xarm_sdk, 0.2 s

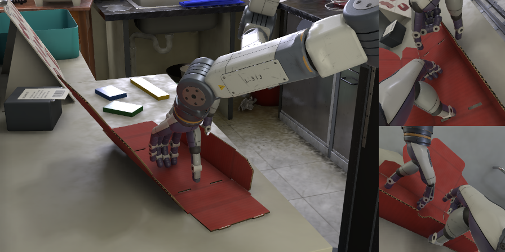R 447 -59 842, 50 3 -86, 86 0 50, 57, tips 12 -2 124, 14 95 125, 6 43 74, -10 40 66, -21 39 59. L 500 34 801, 1 10 -100, -6 99 9, 83, tips 15 2 125, 21 -98 125, 4 -93 125, -13 -96 121, -28 -97 106. Base. Camera 941 912 1311, -42 -82 -39, -89 46 0
right.set_servo_cartesian([446.9, -58.5, 842.1, 149.8, -1.7, 90.6])
right.set_gripper_position(501)
right.move_thumb(12.2, -2.4, 124.4)
right.move_index(14.5, 94.8, 125.2)
right.move_middle(6.3, 43.4, 74.2)
right.move_ring(-9.9, 40.0, 65.7)
right.move_little(-21.5, 39.0, 59.4)
left.set_servo_cartesian([500.0, 34.0, 800.9, 174.6, 0.8, -176.6])
left.set_gripper_position(731)
left.move_thumb(15.0, 1.8, 124.7)
left.move_index(21.4, -98.2, 124.9)
left.move_middle(3.9, -93.4, 124.5)
left.move_ring(-12.5, -95.7, 121.4)
left.move_little(-27.9, -96.6, 105.8)
base.move(0.0, 0.0, 0.0)

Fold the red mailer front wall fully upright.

right.set_servo_cartesian([426.4, -95.0, 837.6, 161.2, -8.4, 88.6])
right.set_gripper_position(498)
right.move_thumb(14.7, -1.8, 124.8)
right.move_index(14.6, 94.6, 125.5)
right.move_middle(6.3, 43.5, 74.1)
right.move_ring(-9.8, 40.2, 65.0)
right.move_little(-21.0, 38.9, 59.4)
left.set_servo_cartesian([498.3, 37.5, 788.4, 172.1, 0.0, -176.8])
left.set_gripper_position(763)
left.move_thumb(15.0, 1.6, 124.7)
left.move_index(20.5, -92.8, 125.9)
left.move_middle(3.9, -104.9, 126.5)
left.move_ring(-12.6, -95.5, 121.4)
left.move_little(-27.8, -96.4, 105.9)
base.move(-0.1, -0.1, 0.0)
